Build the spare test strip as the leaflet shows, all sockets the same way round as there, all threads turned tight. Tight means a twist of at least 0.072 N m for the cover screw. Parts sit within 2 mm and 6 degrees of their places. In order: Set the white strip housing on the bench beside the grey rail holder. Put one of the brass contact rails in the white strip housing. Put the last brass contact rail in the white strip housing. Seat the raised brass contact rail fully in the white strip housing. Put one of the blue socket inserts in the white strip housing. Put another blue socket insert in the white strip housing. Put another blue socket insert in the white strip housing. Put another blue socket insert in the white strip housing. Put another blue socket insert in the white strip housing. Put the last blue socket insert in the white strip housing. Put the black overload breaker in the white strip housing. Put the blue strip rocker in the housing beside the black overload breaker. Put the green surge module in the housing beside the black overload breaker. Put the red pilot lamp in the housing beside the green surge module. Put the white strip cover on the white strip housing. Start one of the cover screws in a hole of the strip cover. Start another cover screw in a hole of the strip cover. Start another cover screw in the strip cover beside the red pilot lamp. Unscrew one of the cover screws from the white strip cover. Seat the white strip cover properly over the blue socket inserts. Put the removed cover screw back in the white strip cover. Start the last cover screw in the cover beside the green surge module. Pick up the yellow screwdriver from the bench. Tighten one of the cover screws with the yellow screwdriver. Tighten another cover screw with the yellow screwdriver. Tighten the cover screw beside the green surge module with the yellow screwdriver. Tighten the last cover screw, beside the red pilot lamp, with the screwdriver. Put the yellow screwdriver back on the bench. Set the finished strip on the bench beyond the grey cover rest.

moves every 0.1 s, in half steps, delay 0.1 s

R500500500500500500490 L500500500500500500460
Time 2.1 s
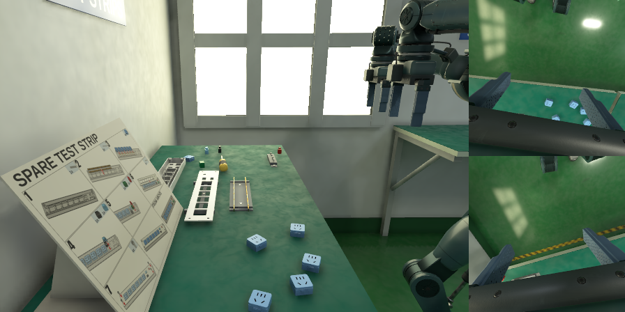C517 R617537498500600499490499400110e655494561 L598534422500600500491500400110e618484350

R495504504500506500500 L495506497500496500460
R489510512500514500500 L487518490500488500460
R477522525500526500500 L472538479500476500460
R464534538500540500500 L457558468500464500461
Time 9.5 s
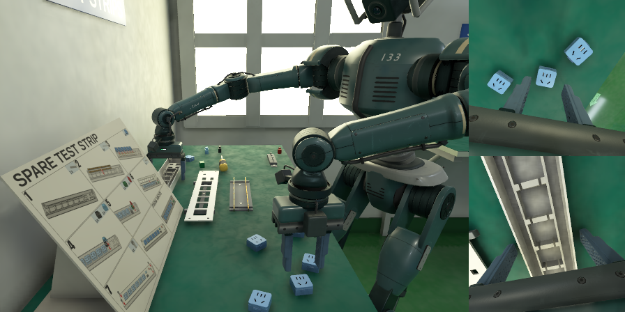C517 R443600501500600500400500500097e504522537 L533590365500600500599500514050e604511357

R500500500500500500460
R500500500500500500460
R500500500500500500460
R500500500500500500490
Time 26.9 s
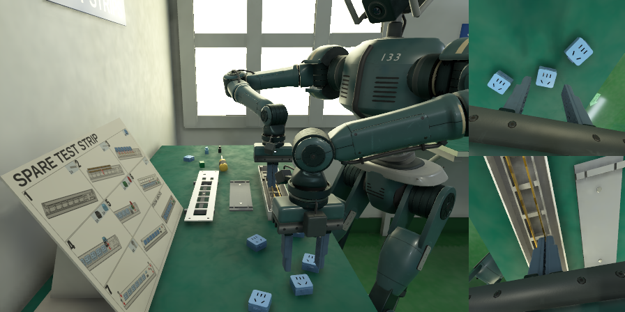C517 R530592466501600500400501500001e503519533 L533590365500600500599500514050e604511357

R501512502
R500508500
hold
R497504500
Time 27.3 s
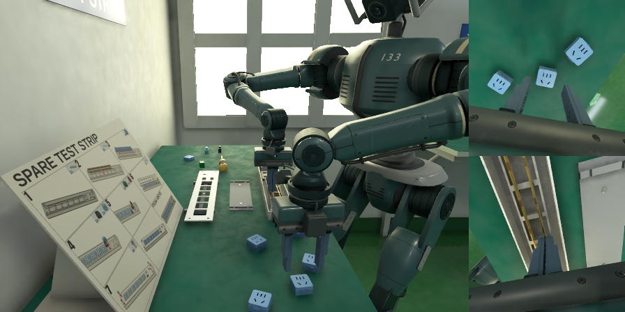C517 R530595466501600500400501499001e503521532 L533589365500600500599500514050e604511357

hold
R494504500
hold
hold
R497502500
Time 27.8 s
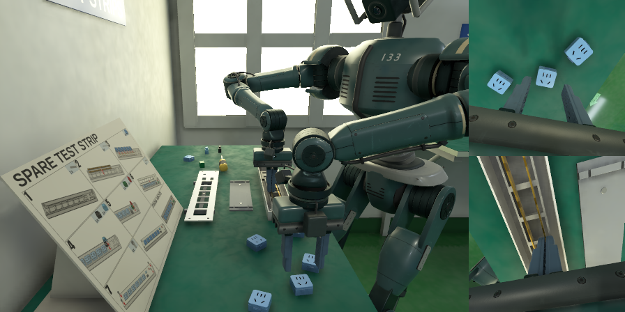C517 R530595465501600500400501500001e503521532 L533590365500600500599500514050e604511357

R500502500
hold
R502502499
R502502499
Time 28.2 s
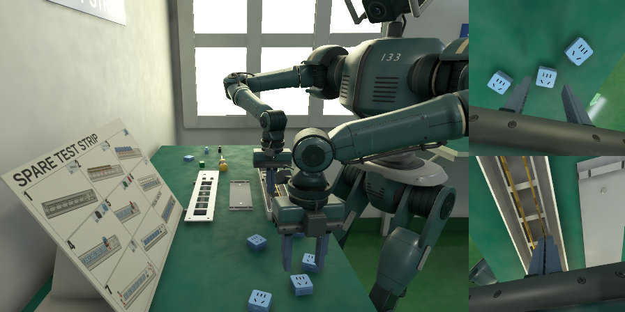C517 R529596465501600500400501500001e503521532 L533590365500600500599500514050e604511357

hold
hold
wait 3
R500498500500500500512
hold
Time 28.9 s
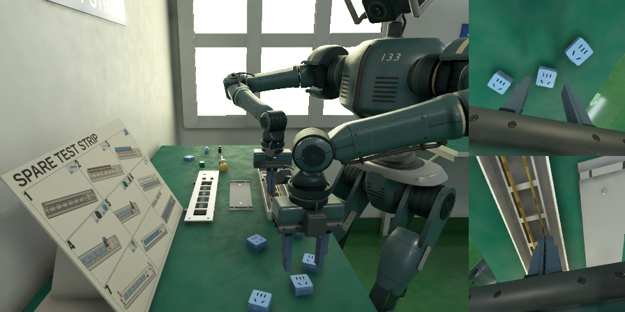C517 R530596465501600500400501499001e503522532 L533590365500600500599500514050e604511357

hold
hold
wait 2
R500488500
R502478496
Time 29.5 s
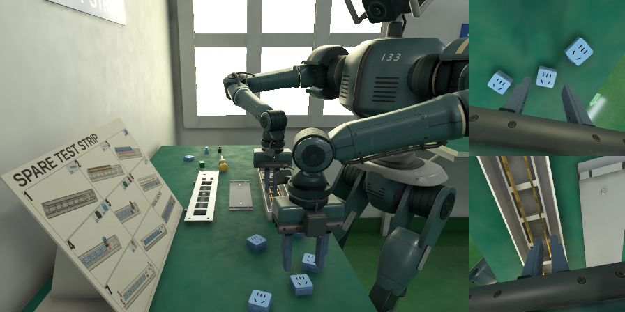C517 R530596465501600500400501499013e503521532 L533590365500600500599500514050e604511357

R507480471
R513490442
R517498421
R517500415
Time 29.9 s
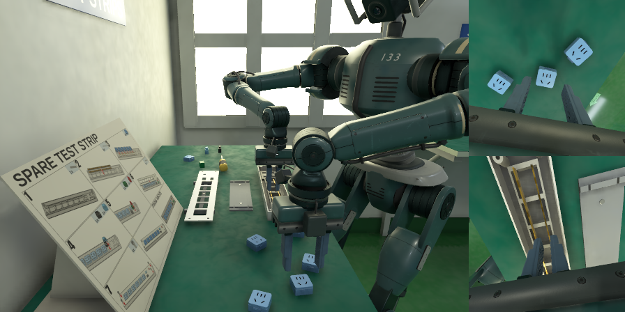C517 R531592459501600500400501499013e502521526 L533590365500600500599500514050e604511357

R517500421498500501500e510502419
R514502430
R508512457
R503520485
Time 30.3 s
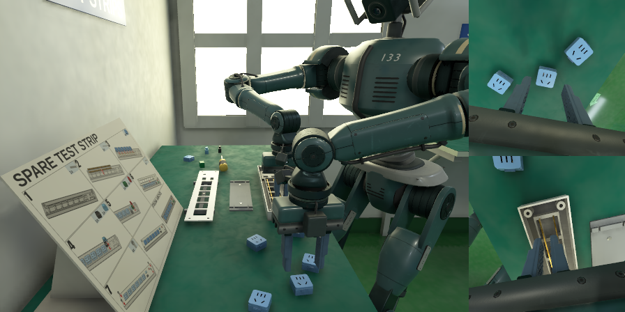C517 R534592442500600500400500499013e504522508 L533590365500600500599500514050e604511357

R502514499
R500504500
hold
R500500500500500500487
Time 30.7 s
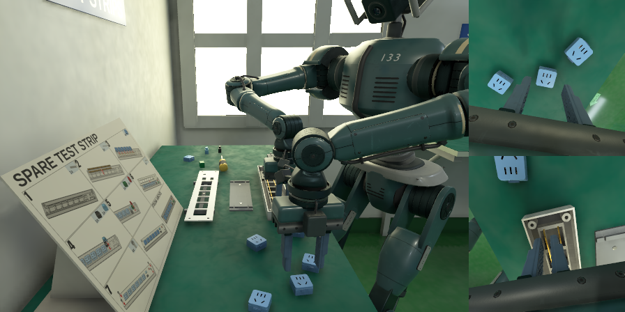C517 R535595440500600499400500499013e505523506 L533590365500600500599500514050e604511357

hold
hold
hold
R498500501
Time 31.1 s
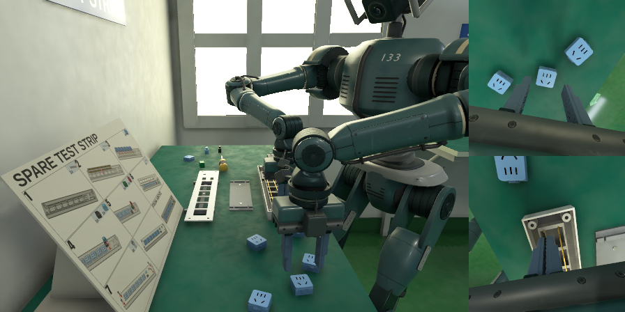C517 R535595440500600499400500499001e505523506 L533590365500600500599500514050e604511357

R500500503
R498500504
hold
hold
R500502500
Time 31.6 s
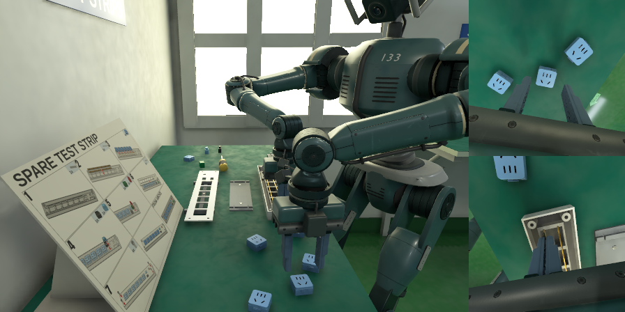C517 R535595440500600499400500500001e505523507 L533590365500600500599500514050e604511357

R500504500
R500506500
R500506500500500500512
hold
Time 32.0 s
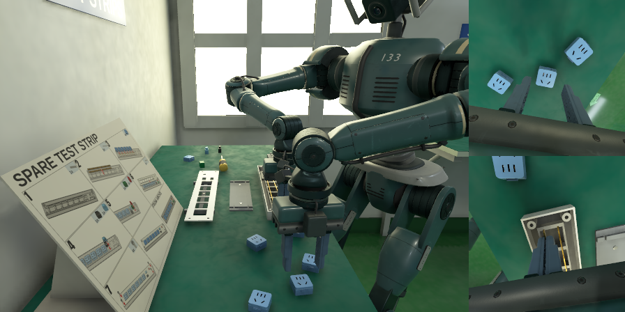C517 R535596440500600500400500500001e505524506 L533590365500600500599500514050e604511357

hold
hold
hold
hold
L500510500
